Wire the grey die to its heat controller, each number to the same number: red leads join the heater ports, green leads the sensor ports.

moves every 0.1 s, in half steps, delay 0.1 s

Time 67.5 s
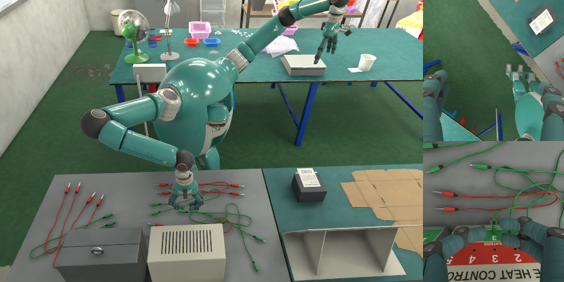C541 R478728415501600492600499508016t500483629i512516631m488516630e409643430 L626636549500600501434500425126t500575645i512426647m488426647e593613606

R500486510
hold
hold
hold
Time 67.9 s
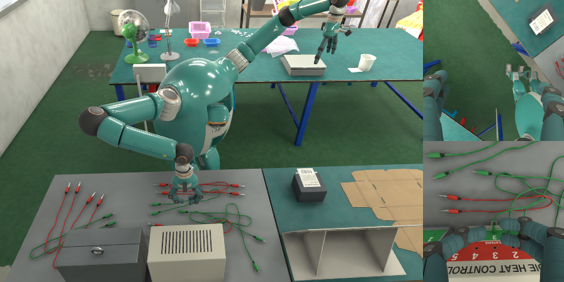C541 R477725417501600492600500508016t500483629i512516631m488516630e408642432 L626636548500600501434500425126t500575645i512426647m488426647e593613606

B499500499
B496496493
B491490481
B484483468
R494500498 B478477456
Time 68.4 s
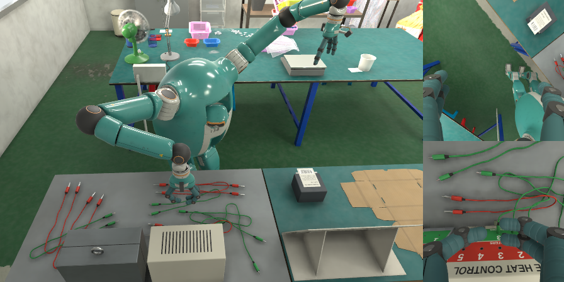C541 R472725417500600492600500506016t500483629i512516631m488516630e402642434 L624637545500600501432500427126t500575645i512426647m488426647e592613603

B473472447
R498500500500498500500 B470470442
B470469440
B470470441
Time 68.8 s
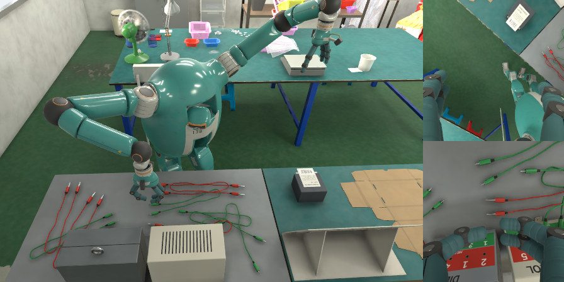C541 R442725419500600492600500493016t500483629i512516631m488516630e371642447 L609636526500600501423500436126t500575645i512426647m488426647e583613586

B472472445
B477476453
R502498501 B482482464
B488488477
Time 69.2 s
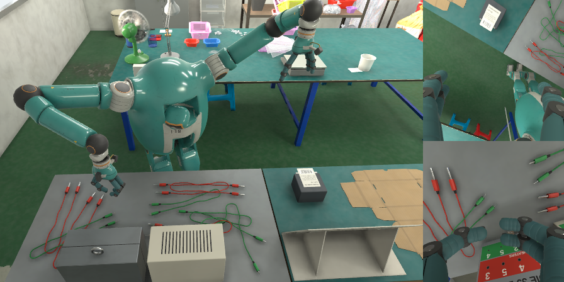C541 R399725430498600493597500475016t500483629i512516631m488516630e339642467 L583636504500600501412501452126t500575645i512426647m488426647e572613568

B495495489
hold
hold
hold
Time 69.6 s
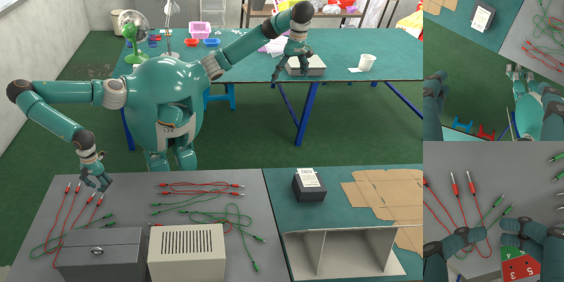C541 R390725434498600493596500471016t500483629i512516631m488516630e331642474 L577636499500600501410501456126t500575645i512426647m488426647e569613564

hold
hold
hold
hold
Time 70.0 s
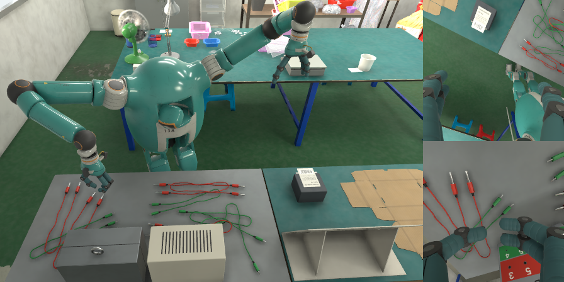C541 R391725434498600493596500471016t500483629i512516631m488516630e332642474 L577636499500600501410500456126t500575645i512426647m488426647e569613564

E501501
E513516
E533540
E552562
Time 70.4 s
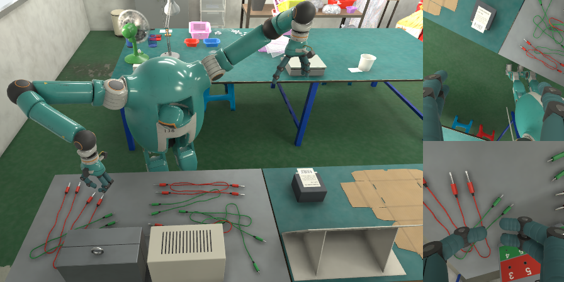C541 R391725433498600493596500471016t500483629i512516631m488516630e332642474 L578636499500600501410500456126t500575645i512426647m488426647e569613564

E555566
E540548
hold
hold
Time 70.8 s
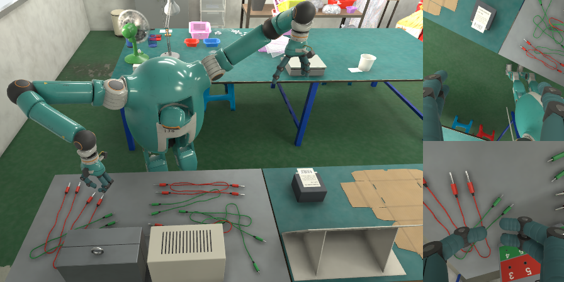C541 R391725434498600493596500471016t500483629i512516631m488516630e332642474 L577636499500600501410500456126t500575645i512426647m488426647e569613564

hold
hold
hold
hold
R502502498500494500500
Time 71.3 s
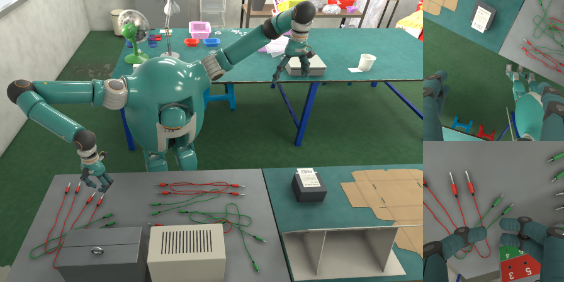C541 R391725434498600493596500471016t500483629i512516631m488516630e332642474 L577636499500600501410500456126t500575645i512426647m488426647e569613564

R502504496500482500500
R505508493498458500500
R509512489498434500500
R511518487498418500500
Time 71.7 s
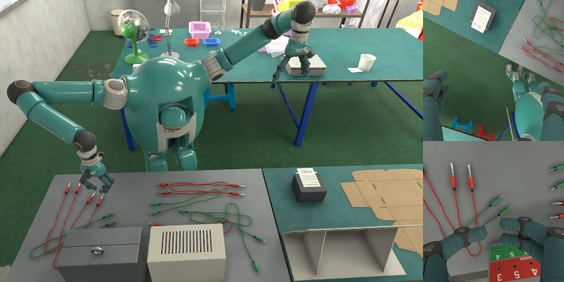C541 R391726433499600492599500486016t500483629i512516631m488516630e332642473 L577636499500600501410500456126t500575645i512426647m488426647e569613564

R513520485498408500500
R512520483498404500500
R512520483498404500500
R512520483498404498500
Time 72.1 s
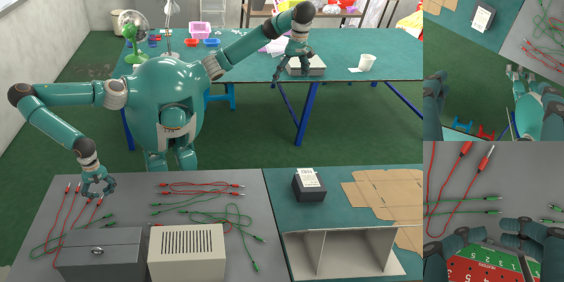C541 R394731429505600493582500558016t500483629i512516631m488516630e333643470 L577636499500600501410500456126t500575645i512426647m488426647e569613564

R512520483498404498500
R512518483498402498500
R512520483498402498500
R512520483498404498500
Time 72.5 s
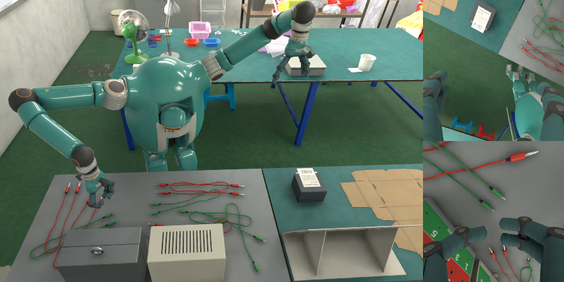C541 R397735426510599497531500595016t500483629i512516631m488516630e335646466 L577636499500600501410500456126t500575645i512426647m488426647e569613564

R512520483498410498500e521512472
R511532487500426500500e519512468
R507544491500448500500e519518472
R504550498500472500500
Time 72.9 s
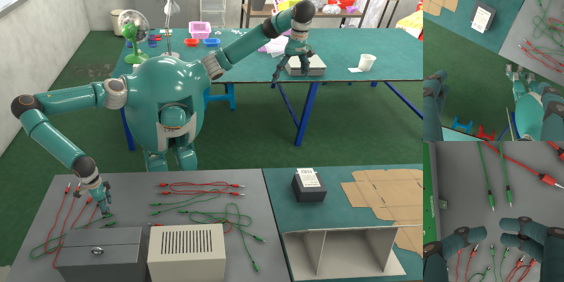C541 R399739422511599504467500595016t500483629i512516631m488516630e339649460 L577636499500600500410500456126t500575645i512426647m488426647e568612565

R502534496498490498500
R498520500
R498508502
hold
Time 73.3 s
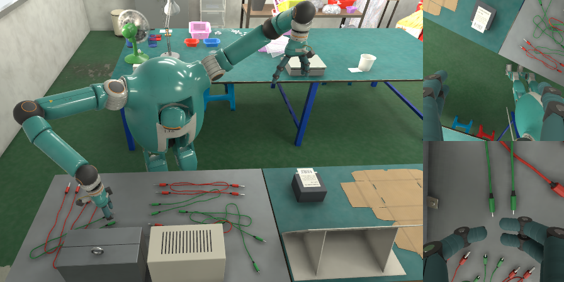C541 R399748422511599506456500590016t500483629i512516631m488516630e341652456 L577636499500600501410500456126t500575645i512426647m488426647e569613564

hold
R498508498
R495518494
R489538491
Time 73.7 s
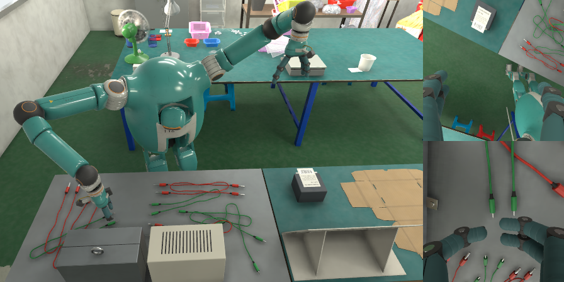C541 R399749422511599505456500590016t500483629i512516631m488516630e341653456 L577636499500600501410500456126t500575645i512426647m488426647e569613564

R485556489
R485560489
R489554491
R495542494
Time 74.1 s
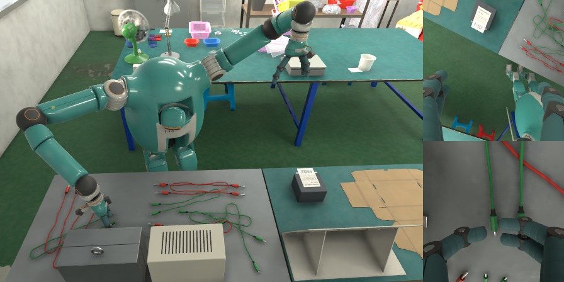C541 R396761420511599506456500590016t500483629i512516631m488516630e343657454 L577636499500600501410500456126t500575645i512426647m488426647e569613564

R498530496
R502520496
R502514498
hold
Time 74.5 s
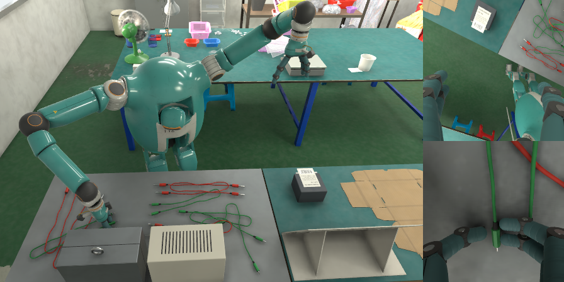C541 R396766419511599506456500590016t500483629i512515630m488516630e345661452 L577636499500600501410500456126t500575645i512426647m488426647e569613564

R500506498500498500500
Ri500501502
hold
R500504498500500500500t500503500i500498502m500497500
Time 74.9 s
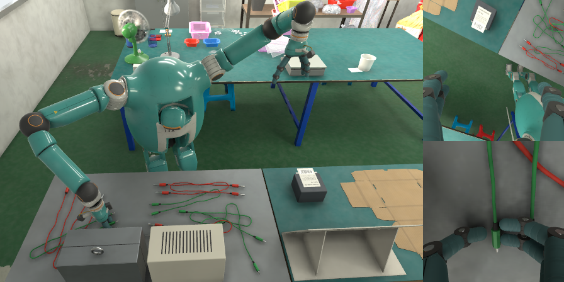C541 R396767419511599506455500589015t500483629i512515629m488516630e345662451 L578636499500600501410500456126t500575645i512426647m488426647e569613564

Rt500504500i500497501m500495500
Rt500504500
Rt500504500i500497501m500495500
Rt500498500i500497501m500501500
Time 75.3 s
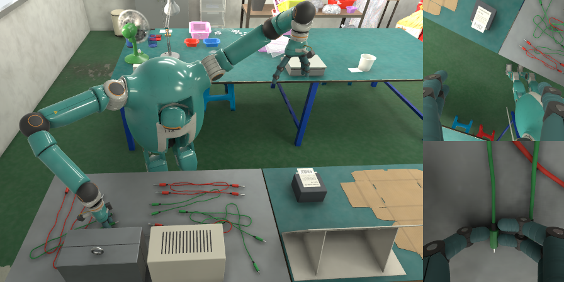C541 R396767419510599506455499589009t500487629i512513629m488512630e345662451 L577636499500600501410500456126t500575645i512426647m488426647e569613564

R500504500i500497502m500501500
Ri500497502
Ri500497502
Ri500497501
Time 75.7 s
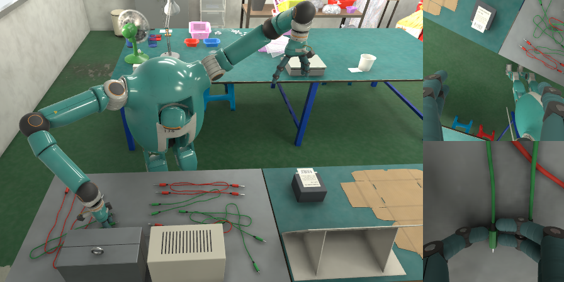C541 R396767419510599506455499589010t500485629i512511629m488513631e345662451 L577636499500600501410500456126t500575645i512426647m488426647e569613564

Ri500496501
hold
Ri500497502
Rt500509496i500496498m500493497
